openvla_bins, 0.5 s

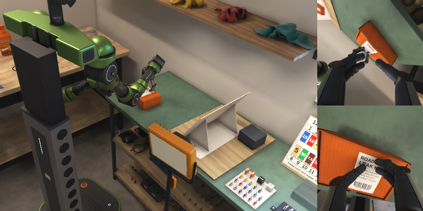R -70 -119 2238, 0 80 60, 88 29 -38, 20, tips 0 -18 146, 12 19 147, -12 19 147. L -229 -109 2098, 69 21 70, -73 21 65, 23, tips 0 21 145, 12 -20 146, -12 -20 146. Base. Camera 1315, 5 -81 -59

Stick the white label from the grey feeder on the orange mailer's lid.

115 120 109 128 128 128 48 128 131 127 128 123 126 128 123 127 128 128 128 128 128 128 49 128 128 128 128 128 128 128 128 128 128 128 128
